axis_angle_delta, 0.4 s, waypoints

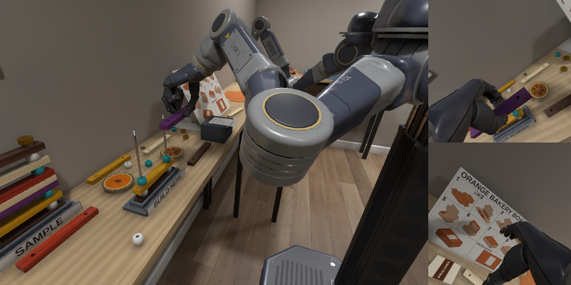R 568 -386 254, 9 -4 -99, 99 -7 10, 96, tips 15 -12 123, 21 106 124, 4 106 125, -13 107 122, -28 104 102. L 536 184 221, 10 -1 -99, -99 1 -10, 18, tips 15 -31 124, 22 -64 125, 5 -63 125, -10 -41 57, -22 -42 51. Base. Camera 258 695 412, 30 -84 -44, -94 -34 2

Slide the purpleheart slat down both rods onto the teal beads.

right position: 0.0 0.0 0.0; thumb: 0.0 0.0 0.0; index: 0.0 0.0 0.0; middle: 0.0 0.0 0.0; ring: 0.0 0.0 0.0
left position: 4.4 6.1 3.6; rotation: 0.56 -0.01 0.83 0.1; gripper: 0.4; thumb: 0.4 -3.3 -1.4; index: -0.2 1.8 -0.7; middle: 0.0 1.6 -0.7; ring: 0.0 -0.1 -0.1; little: 0.1 0.1 0.1
base: -0.1 0.0 0.0
